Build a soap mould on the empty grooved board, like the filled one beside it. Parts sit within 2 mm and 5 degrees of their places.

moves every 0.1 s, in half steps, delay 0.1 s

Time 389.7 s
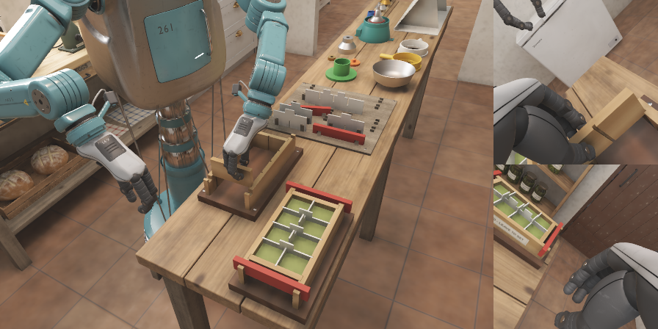C540 R441622372500600500579500439022t515528625i524566626m507565625e362589423 L485646417498600500554501584008t515468625i524445626m507446626e506585506

hold
hold
L500508500
L500516500502502500500
L500520500
L501522498502500501500
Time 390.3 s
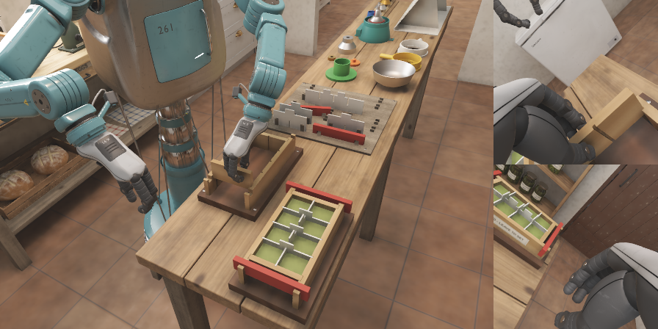C540 R442622373500600500579500439022t515528625i524566626m507565625e362589423 L485648418498600500554501584008t515468625i524445626m507446626e504586506

L501524498
L497526503504500499500
L488530509506502501500e464494486
L493524506e460488487
L509508496498498499500e473490490
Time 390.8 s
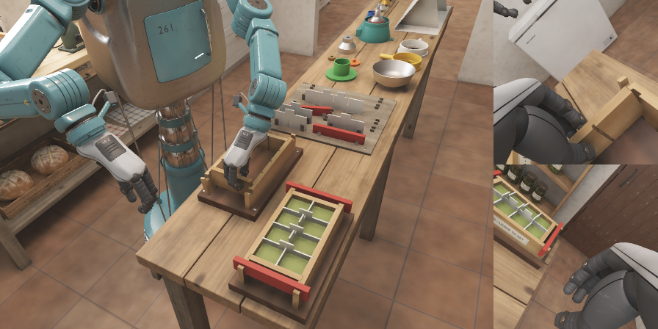C540 R442622372500600500579500439022t515528625i524566626m507565625e362589423 L484655418497600504555498583008t515468625i524445626m507446626e495586503

L511498493e489494498
Le498498500
L500500500t500490497i499502499
hold
hold
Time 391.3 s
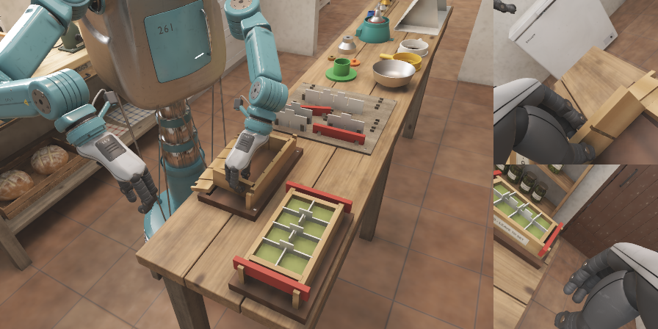C540 R442622373500600500579500439022t515528625i524566626m507565625e362589423 L485656418497600503554499584008t515468625i524445625m507446626e492585501

hold
hold
hold
hold
R501502506t500497500i500503500m499504501
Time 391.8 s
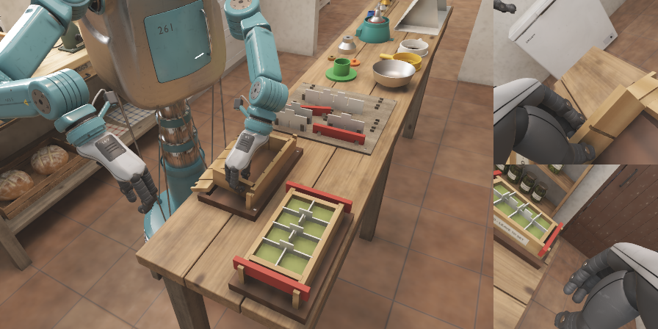C540 R442622372500600500579500439022t515528625i524566626m507565625e362589423 L485656418497600503554499584008t515468625i524444625m507446626e492585501

R504504516500498498500t500491500i500508500m499509501
R508508531499498496500t500486500i500513500m500514501
R511514545499496494500t500483500i500517500m500517500
R514518558499496494500t500484500i500515500m500516500
R516520566498496492500
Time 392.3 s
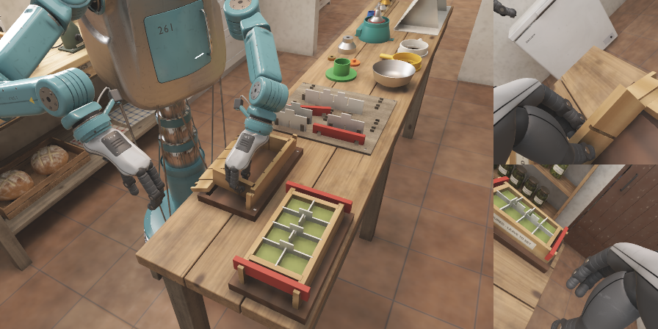C540 R443623378503600499580497441047t515516625i524578626m507578626e359590425 L485656418497600503554499584008t515468625i524444625m507446626e491585501

R517522572498494492500
R516522574498494492500
R518522574498494490500
R518522574500494490500
R517522572500494492500
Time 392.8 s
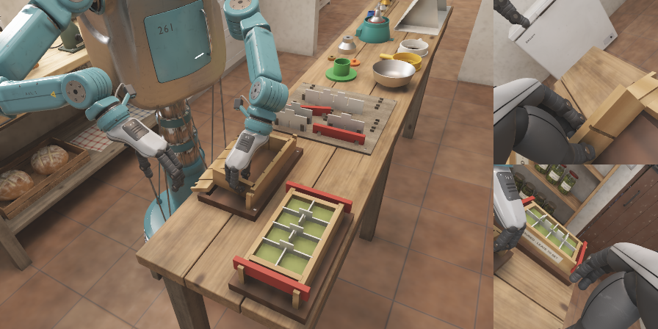C540 R448629397510599497582490444068t515505625i524588626m506589626e352592429 L485656418497600503554499584008t515468625i524444625m507446626e491585501

R517522572498494492500
R518522574498494492500
R518522574498494492500
R517522572498494492500
R517522572498494490500
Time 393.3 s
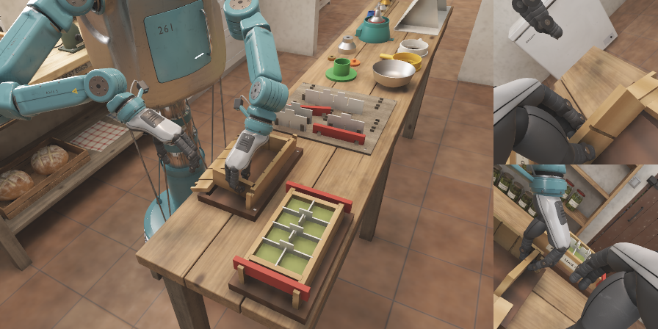C540 R453635417518598496584482449068t515505625i524588626m506589626e351599434 L485656418497600503554499584008t515468625i524444625m507446626e491585501

R518522574498494490500
R517522572498494492500
R517522562499496494500
R517522552499496494500
R517526543499496494500
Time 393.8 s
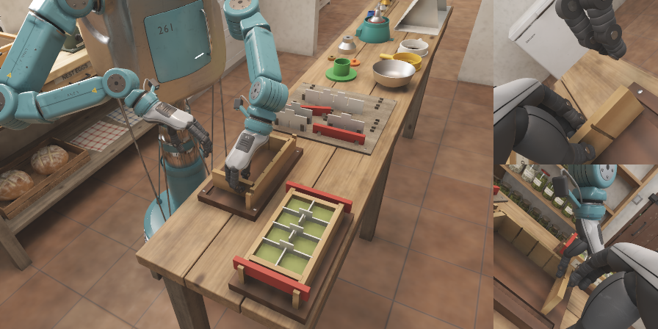C540 R458640435526597495585475454068t515505625i524588626m506589626e352610443 L485656418497600503554499584008t516468625i524444625m507446626e491585501

R519532537499496494500
R523538536499496494500
R525542537499496494500
R526540533499496496500e518528531
R524536529499496496500e517522527 Le505498503
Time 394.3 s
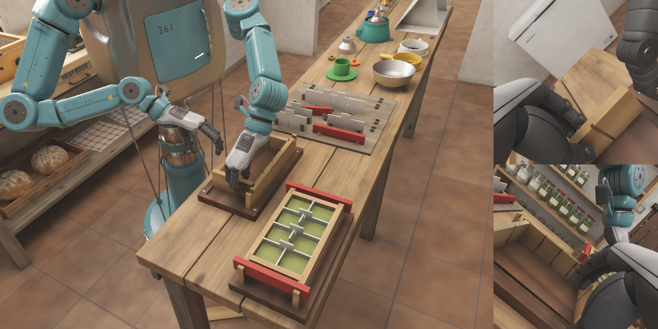C540 R464649446531595494585470457068t515505625i524588626m506589626e355619452 L485656418497600503554499584008t516468625i524444625m507446626e491585501

R517526520499498496500e511516520
R510518514e506510515 Le509498502
R506508507e504504507
Le503498503
hold
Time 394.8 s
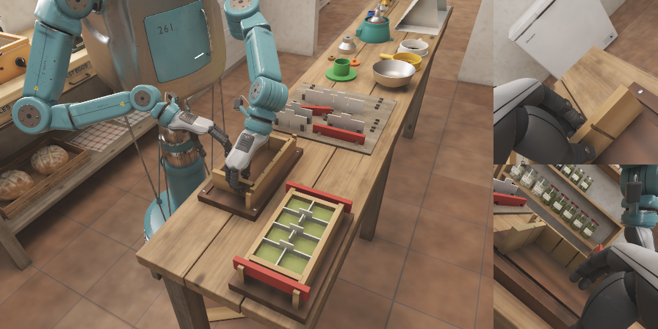C540 R468655451533594494585468459068t515505625i524588626m506589626e358624457 L485656418498600503554499584008t516468625i524444625m507446626e491585501

hold
hold
R489488490t500502500i500499500m500497500
R477476483500500502500t500508500i500493500m500492500
R465466474501502504500t500511500i500490500m500488500
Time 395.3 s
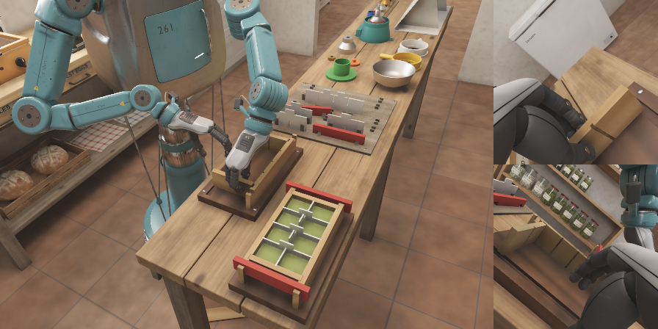C540 R467654450533594494585468459068t515505625i524588626m506588626e358623456 L485656418497600503554499584008t516468625i524444625m507446626e491585501

R459460469501502506500t500511500i500489500m500488500
R460458462502502508500t500510500i500489500m500487500
R462458456502502508500t500510500i500494500m500494500
R468464446502502508500t500508500i500494500m500494500
R475470438502502510500t500503500i500495500
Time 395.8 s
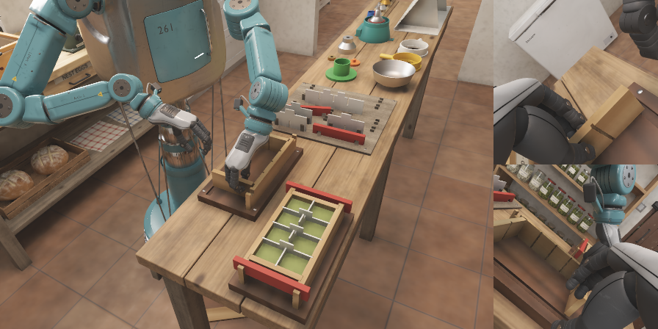C540 R457644441528596495586473457037t515520625i524573626m506571626e350611446 L485656418497600503554499584008t516468625i524444625m507446626e491585501

R480474425503502512500i500497499m500497499
R482474416503502512500t500505499i500495499m500496499
R483474412501502512500t500502500i500499500m500500499 L500494500e528492506
R481474412501504514500m500501500 L498486500e546484510
R481474412503504514500 L499474502e552478512
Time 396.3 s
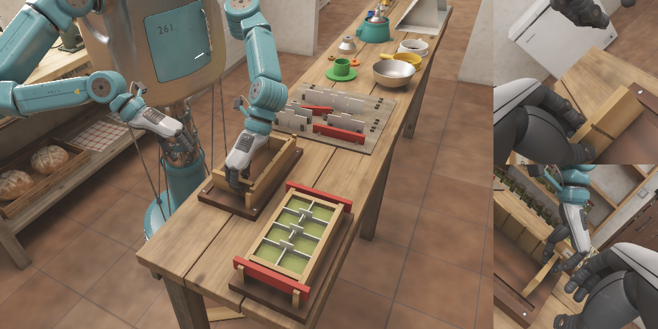C540 R451637421518598497588482455026t515526624i524567625m506567625e348596434 L485655418498600503554499584008t516468625i524444625m507446626e493585502

R481474412503504512500 L497466505e550476510
R483474412503502512500 L497462503e540478511
R483474414503502514500 L499460502e533480508
R483478422503502512500 L499456502e529478507
R486482433500502510500 L500450502e527476508
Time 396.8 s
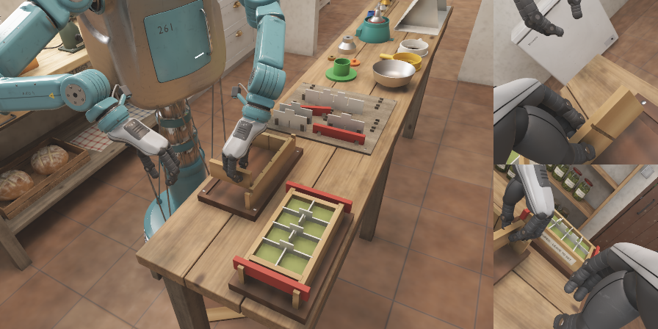C540 R446630398506600499588494452028t515525625i524568626m506568625e351588428 L485647418498600503554499584008t516468625i524444625m507446626e505579504

R490486449500502508500 L500458502e520482505
R493490463501502506500 L498472500t499490497e511490503
R495494479 L500486500e505496503
L500494500
hold
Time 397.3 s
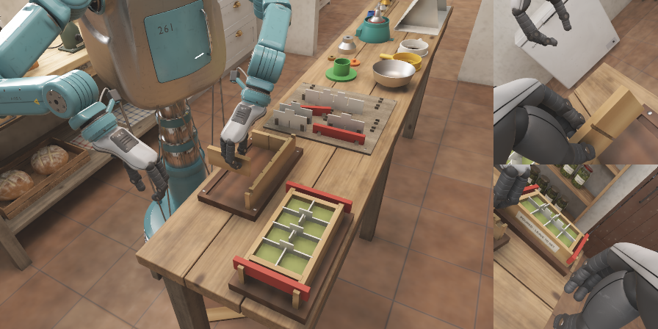C540 R443627385500600501587500451028t515525625i524568626m506568625e356588425 L485638419498600503554499584008t515468625i524444625m507446626e509575505

hold
hold
L504500501 B500498500
L510500506 B499496499
L514500509 B498493499
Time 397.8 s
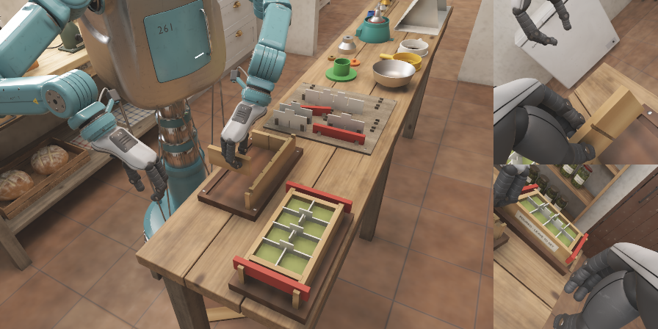C540 R442627385500600500587500451028t515525625i524568626m506568625e356588425 L485638419497600503554499584008t515468625i524444625m507446626e509575505

L517498512500498500500 B498490499
L524498513 B498488499
L526500514 B497487498
L527500516 B497487498
L527500518 B497487498
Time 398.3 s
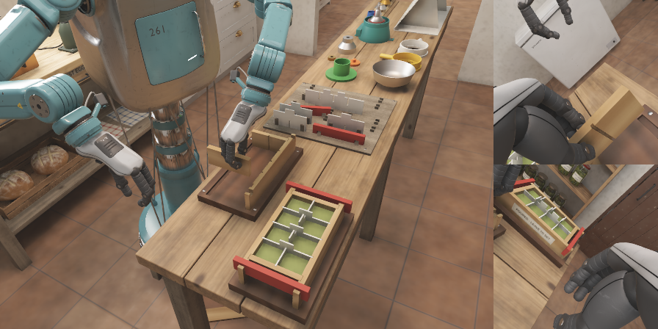C540 R436627382500600501587500450028t515525625i524568626m506568625e350588422 L485638418497600503554499584008t515468625i524444625m507446626e510575505

L527500516 B497487498
L524500515 B497488499
R500500500 L521500511 B498490499
L517500510500498500500 B498493499
B499496499
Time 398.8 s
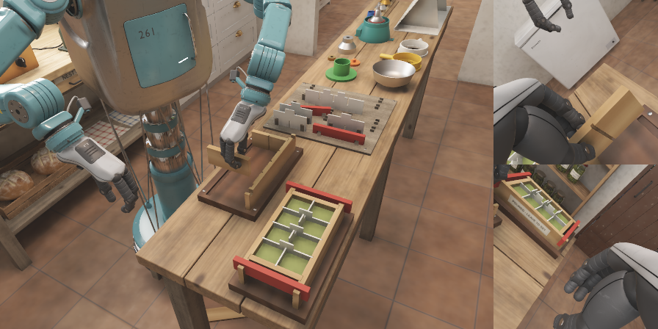C540 R429627378500600501587500450028t515525625i524568626m506568625e344588419 L485638418498600503554499584008t515468625i524444625m507446626e510575505

L505500503
hold
hold
hold
hold
L500504500
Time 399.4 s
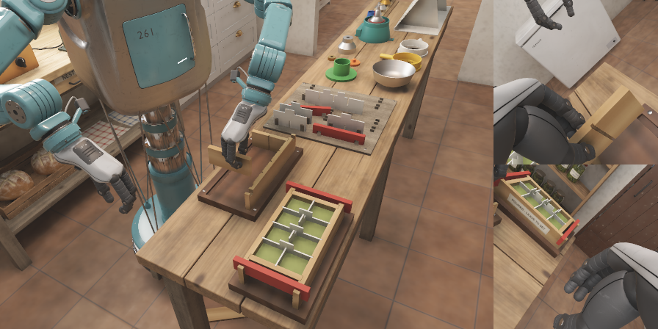C540 R429627378500600500586500450028t515525625i524568626m506568625e343588419 L485638419497600503554499584008t515468625i524444625m507446626e510575505

L500512498498502499500
L499522496495506497500
L499528496495508497500
L501524496497506497500
L499514496
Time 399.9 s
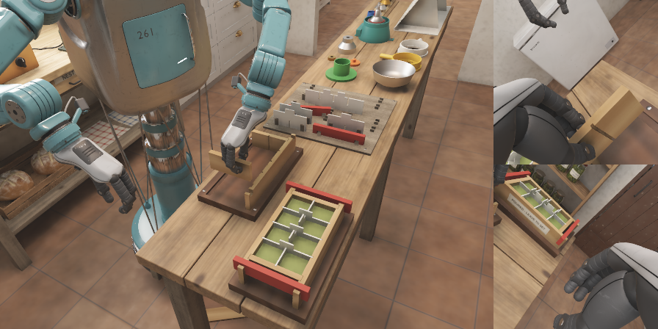C540 R429627378500600500586500450028t515525625i524568626m506568625e343588419 L485642418499600501557500582008t515468625i524444625m507446626e509578505

L500508498
L500506500498500500500
L502506500
L502508500
L500508500
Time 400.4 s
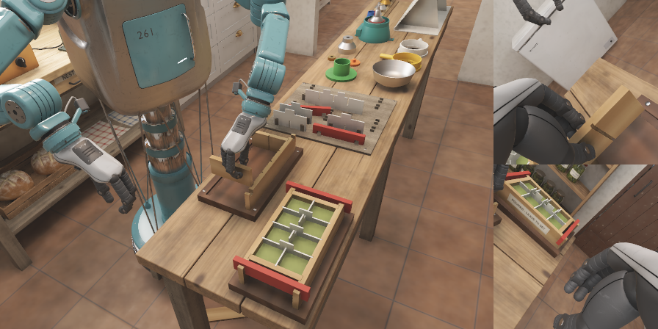C540 R429627378500600500587500450028t515525625i524568626m506568625e343588419 L485645418500600499558501582008t515468625i524444625m507446626e507580505

L500506500
L500504500
hold
hold
hold
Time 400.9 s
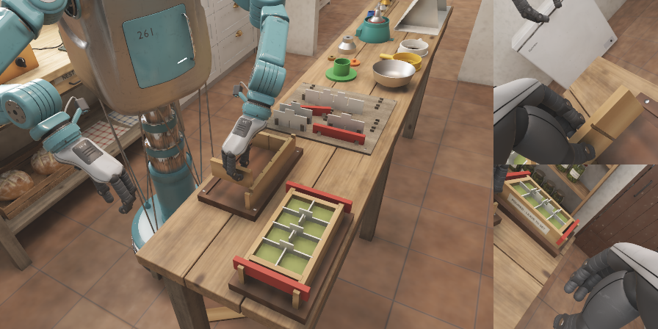C540 R429627378500600501586500450028t515525625i524568626m506568625e343588419 L485646417500600499558501582008t515468625i524444625m507446626e507581505

L498508500
L500516500
L500520500
L500522500
L500524500
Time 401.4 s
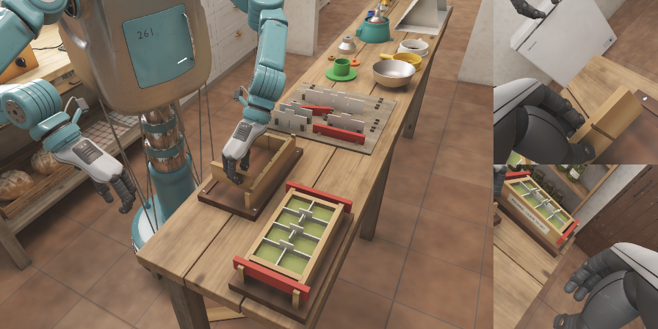C540 R429627378500600501586500450028t515525625i524568626m506568625e343588419 L485649417500600499558501582008t515468625i524444625m507446626e506582505

L500524500
L500524500
L500524502
L500518500
L500512500
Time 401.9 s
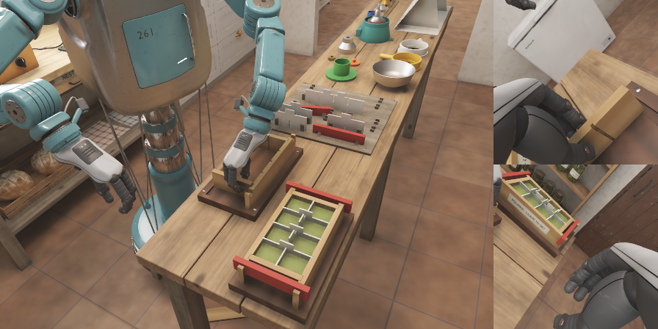C540 R429627378500600500586500450028t515525625i524568626m506568625e343588419 L485656418500600499558501582008t515468625i524444625m507446626e503586504

hold
hold
L502500500
hold
hold
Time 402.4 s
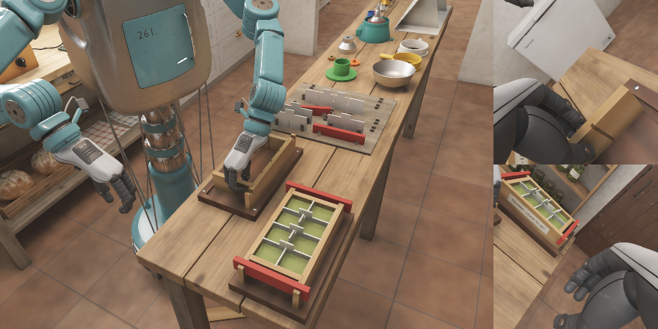C540 R429627378500600500586500450028t515525625i524568626m506568625e343588419 L485657418500600499558501582008t515468625i524444625m507446626e502587504

Lt498492498m499505498
Lt499497499i500501500m500502499
Lt500501500i500499500m500499500
Lt500501500i500498500
Lt500502500i500498500m500498500
Lt500502500i500497500m500497500
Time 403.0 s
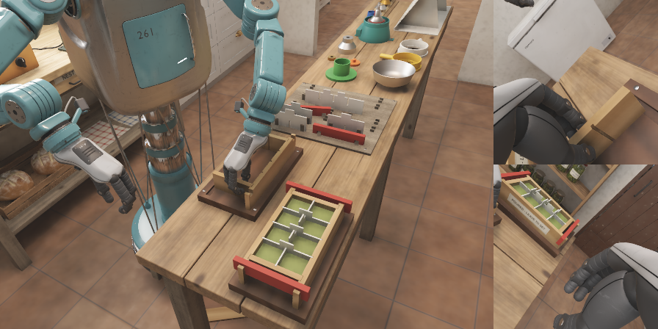C540 R429627378500600501586500450028t515525625i524568626m506568625e343588419 L485657418500600499558501582011t515469625i524443625m507445626e502587504

Lt500505500i500494500m500492500
Lt500503500i500494500m500491500
Lt500500499m500494500
hold
hold
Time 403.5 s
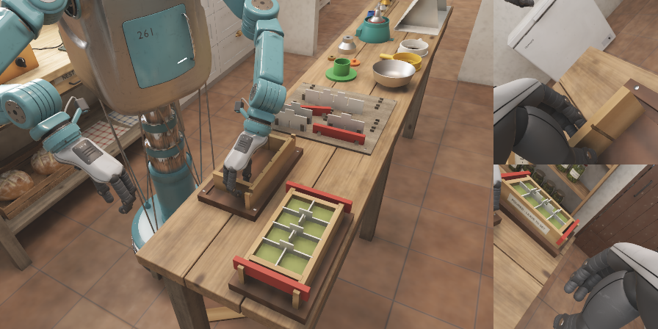C540 R429627378500600501586500450028t515525625i524568626m506568625e343588419 L485657418500600499558501582021t515472624i524436626m507436626e502587504

L500498502t500499500
L503496503
L503490503
L500484502
L500472500
L500462500
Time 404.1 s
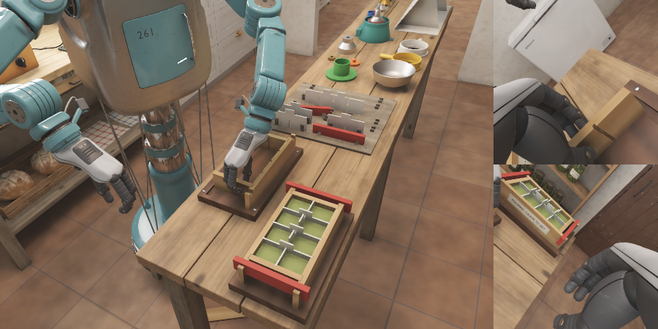C540 R429627378500600501586500450028t515525625i524568626m506568625e343588419 L485655418500600499558501582020t515471624i524436626m507436626e504586505

L500456500
L501456504
L511456518500494500500
L522460538500490500500
L536468563500488500500
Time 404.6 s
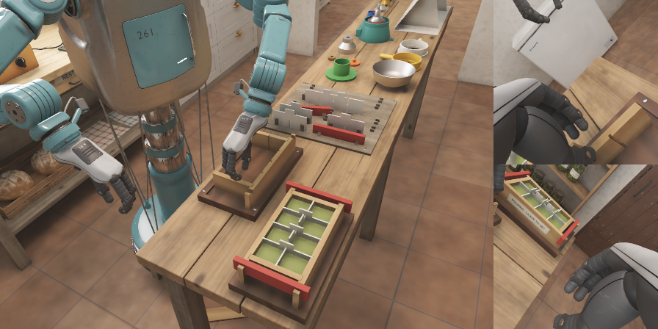C540 R429627378500600501586500450028t515525625i524568626m506568625e343588419 L486644420500600499556501583020t515471624i524436626m507436626e511580507

L544476580500488502500
L548484587500490502500
L548490587502492500500
L548494587502492500500e549480585
L548496589502492501500e542482587
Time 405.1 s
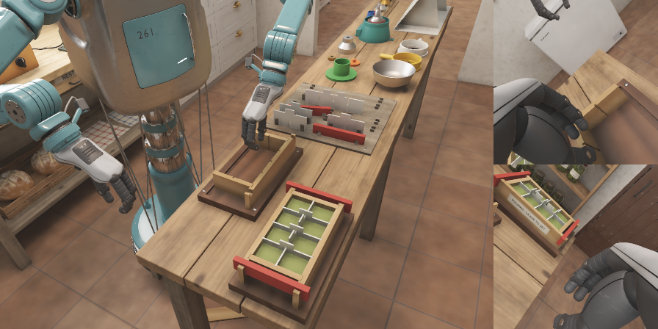C540 R429627378500600501587500450028t515525625i524568626m506568625e343588419 L498638440500600499548501588020t515471624i524436626m507436626e529573528

L548496589500492502500e536484590
L548500589502494500500
L550502587502494500500
L550502587500494502500
L548504589500492502500
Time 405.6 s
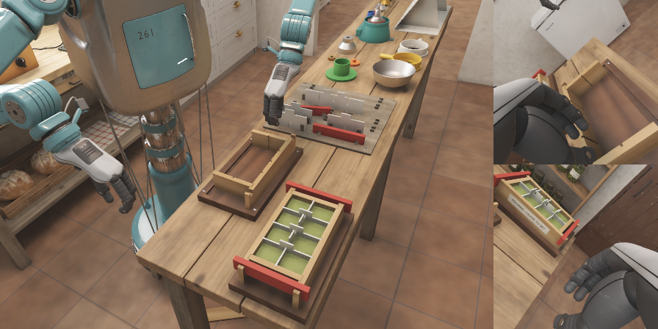C540 R429627378500600501587500450028t515525625i524568626m506568625e343588419 L511637463501600499541501591020t515471624i524436626m507436626e538570552

L548504589502492500500
L550508587502494500500e496490585
L550510587502494500500
L550512587502492500500
L548514587500490500500
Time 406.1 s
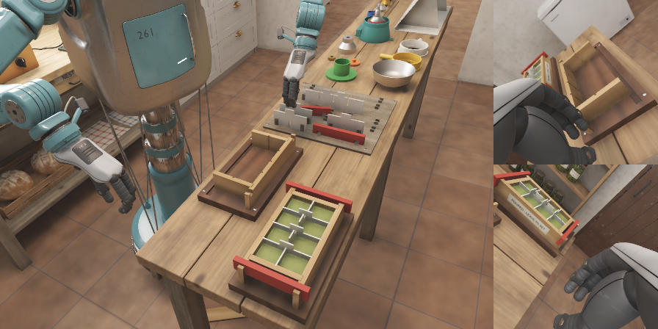C540 R429627378500600501586500450028t515525625i524568626m506568625e342588419 L524639487500600499535501594020t515471624i524436626m507436626e538568577

L547516585500490502500
L545522582502490501500
L539524567502490500500
L531526552500492500500
L518524533500492500500
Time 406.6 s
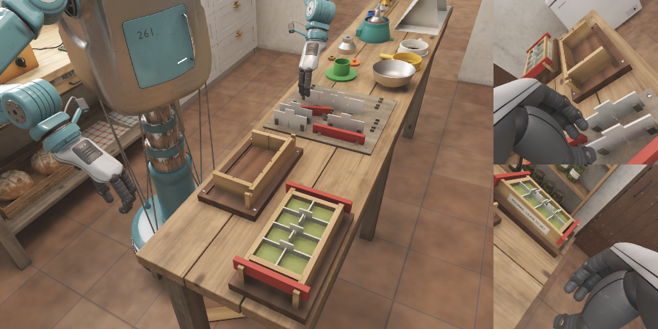C540 R429627378500600501587500450028t515525625i524568626m506568625e343588419 L536644508500600500527500596020t515471624i524436626m507436626e532568595

L511522518502492500500
L504514507
L502506501
L500502500
hold
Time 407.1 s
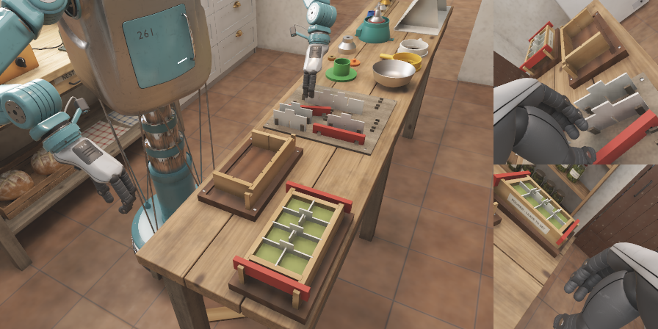C540 R429627378500600501586500450028t515525625i524568626m506568625e343588419 L539648513500600500522500598020t515471624i524436626m507436626e531569598

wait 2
L500502500t500499500i500501500
L500504500
L500504498
L500504498
L500504500498500500500
